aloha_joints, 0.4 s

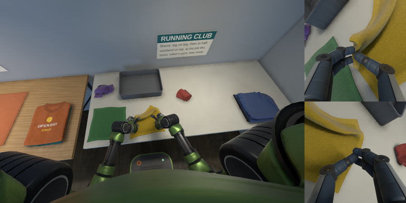R joints -19 -20 110 22 -73 48, 425 -92 886, 66 0 -75, 56 -67 49, 0, tips 0 -2 143, 12 4 146, -12 3 146. L joints -17 -21 110 23 -73 46, 420 101 884, 66 0 -75, -56 -67 -49, 0, tips 0 6 141, 12 -9 145, -12 -9 144. Torso joints 752. Base. Camera 97 -7 1740, 48 -5 -87, -11 -99 0
[-0.302, -0.370, 1.921, 0.397, -1.275, 0.803, 0.00, 0.000, 0.006, 0.141, 0.012, -0.009, 0.145, -0.012, -0.009, 0.144, -0.332, -0.350, 1.913, 0.382, -1.277, 0.839, 0.00, 0.000, -0.002, 0.143, 0.012, 0.004, 0.146, -0.012, 0.003, 0.146, 0.752, 0.000, 0.000, 0.000]

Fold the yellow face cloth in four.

[-0.289, -0.335, 1.906, 0.401, -1.328, 0.811, 0.00, 0.000, -0.015, 0.128, 0.012, 0.011, 0.134, -0.012, 0.010, 0.134, -0.312, -0.321, 1.906, 0.396, -1.332, 0.839, 0.00, 0.000, -0.008, 0.144, 0.012, 0.005, 0.146, -0.012, 0.006, 0.146, 0.752, 0.000, 0.000, 0.000]
